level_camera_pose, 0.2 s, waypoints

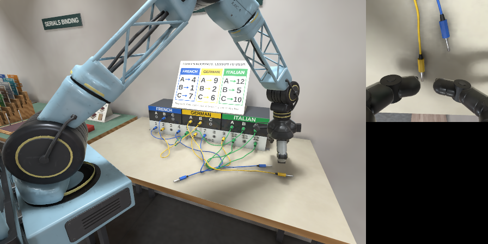R 395 419 651, 13 99 -2, 38 -3 93, 16, tips 0 -21 158, 30 125 157, 0 18 160, -30 125 157. Base. Camera 501, -1 36 93, 100 2 0
R599605413513599498538497593016t500500500i500500500m500500500r500500500 B500500500

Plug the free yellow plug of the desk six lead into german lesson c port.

R598610412513599498539497592017r500500499
